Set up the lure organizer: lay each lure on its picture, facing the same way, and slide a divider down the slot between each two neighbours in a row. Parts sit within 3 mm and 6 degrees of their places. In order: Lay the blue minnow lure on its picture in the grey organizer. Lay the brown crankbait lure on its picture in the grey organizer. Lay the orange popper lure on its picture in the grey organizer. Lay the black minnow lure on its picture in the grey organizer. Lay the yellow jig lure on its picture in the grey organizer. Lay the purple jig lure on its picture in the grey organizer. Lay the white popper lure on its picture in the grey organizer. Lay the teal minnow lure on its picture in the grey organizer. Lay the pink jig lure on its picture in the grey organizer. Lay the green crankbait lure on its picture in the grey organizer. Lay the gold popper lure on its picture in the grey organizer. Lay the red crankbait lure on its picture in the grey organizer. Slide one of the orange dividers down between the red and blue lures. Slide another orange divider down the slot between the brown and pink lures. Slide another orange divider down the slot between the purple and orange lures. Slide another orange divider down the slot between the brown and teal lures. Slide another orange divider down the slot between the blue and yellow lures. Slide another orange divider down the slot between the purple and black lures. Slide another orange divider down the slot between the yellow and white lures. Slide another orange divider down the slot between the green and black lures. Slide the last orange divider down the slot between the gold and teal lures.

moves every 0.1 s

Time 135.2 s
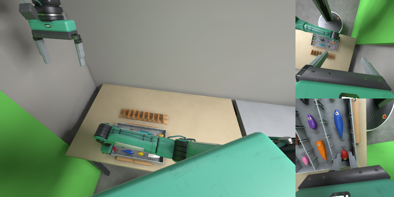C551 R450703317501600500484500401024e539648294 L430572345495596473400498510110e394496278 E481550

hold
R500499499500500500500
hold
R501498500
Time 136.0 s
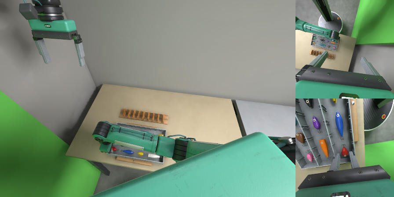C551 R450697317501600500483500401030e539648295 L430572345495596473400498510110e394496278 E481550

R502482509500507500500
R504489517500513500500
R506494529500522500500
R507498540500529500497
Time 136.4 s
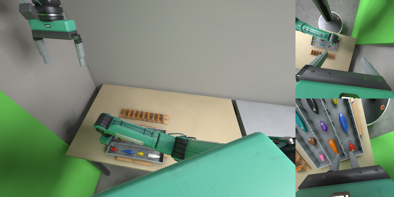C551 R451693327501600500459500409030e539647296 L430572345495596473400498510110e394496278 E481550

R508499549500535500500
R509499553501539500497
R510499554501540500500
R510499556501541500497
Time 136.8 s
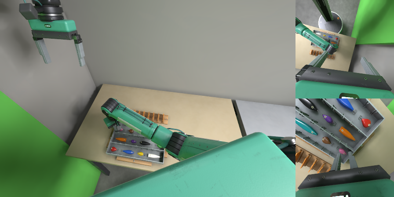C551 R455693350501600499416500446021e534645299 L430572345495596473400498510110e394496277 E481550

R510499556501541500500
R510500554500540500497e482480521
R509500549501536500500e483479522
R508501542501531500500e484479520
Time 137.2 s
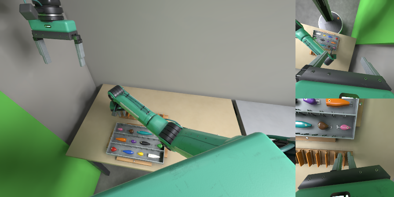C551 R459694372501600499400501499018e527638307 L430572345495596473400498510110e394496277 E481550

R505502529501522500500e487483516
R503502518501514500500
R503502508501507500500
R502500503
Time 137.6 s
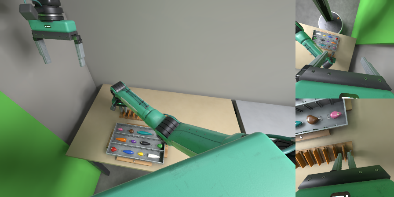C551 R460696379501600499402501517018e523633311 L430572345495596473400498510110e394496277 E481550

hold
R501499499
hold
hold
